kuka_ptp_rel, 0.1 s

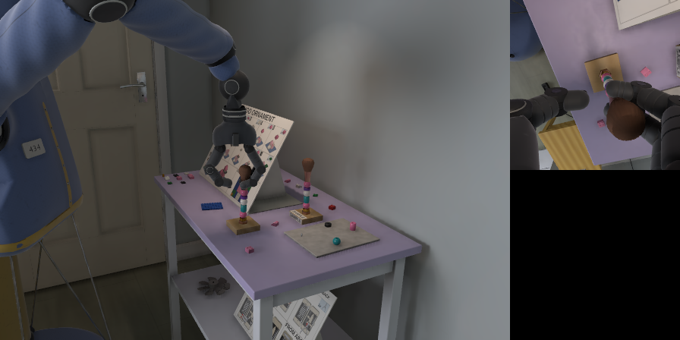R joints 124 22 -112 112 -70 26 167, 676 -17 122, 0 1 -100, 98 20 0, 18, tips 0 -18 159, 15 22 161, -15 22 161. Torso joints 455. Base. Camera 821 -1088 508, -8 95 -30, 100 9 0

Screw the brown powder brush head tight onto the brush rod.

PTP_REL {A1 0.26, A2 -0.17, A3 -0.39, A4 -0.02, A5 -0.02, A6 0.01, A7 -4.55}
GRIP(23.4)
